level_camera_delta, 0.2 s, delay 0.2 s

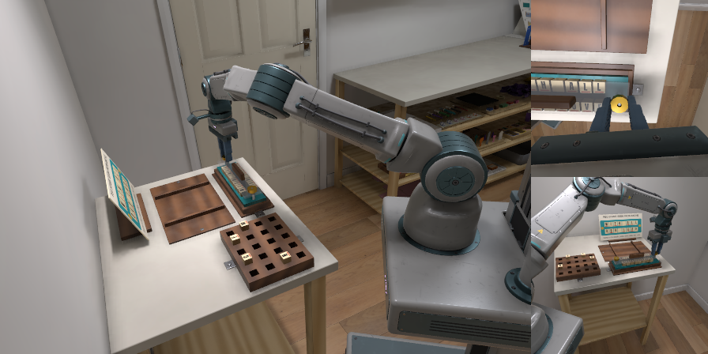R -171 545 1069, -1 100 0, -52 0 85, 24. Base. Camera 615, -4 51 86, 100 8 0

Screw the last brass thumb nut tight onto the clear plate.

R500501500499598500476 B500500500
